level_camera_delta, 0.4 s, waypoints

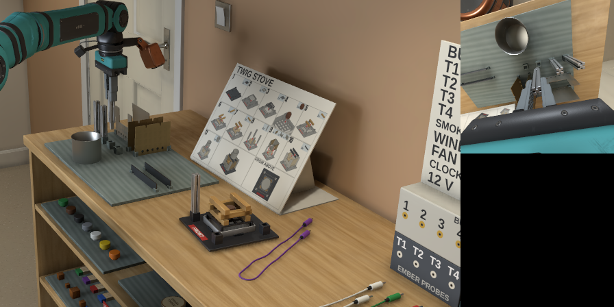R -309 626 2012, 0 100 0, -54 0 84, 16. Base. Camera 795, 2 36 93, 100 -4 0

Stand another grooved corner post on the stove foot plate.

R560451437500500500491 B501500500
